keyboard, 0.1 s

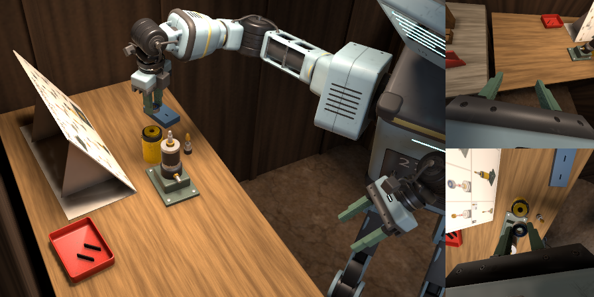R -149 879 1102, 0 100 0, 50 0 87, 31. L 297 852 678, -70 70 -12, -16 1 99, 68. Base. Camera 1078, 3 68 73, 100 -4 0

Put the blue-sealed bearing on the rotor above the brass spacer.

R> d11 r8 s20 q4 x31
